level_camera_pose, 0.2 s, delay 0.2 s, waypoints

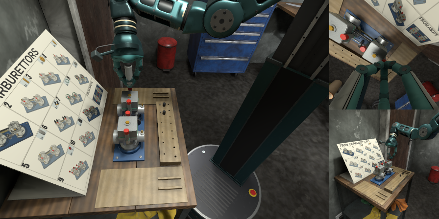R -88 366 474, 0 100 -1, -19 1 98, 0, tips 0 -9 153, 7 4 154, -7 4 154. Base. Camera 520, 5 72 69, 100 -8 0
R478592368500600499481501598000t500500500i500500500m500500500 B500500500

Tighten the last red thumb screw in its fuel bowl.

R478595368499600500522501598000t500505497i493496496m508496496 B500500501
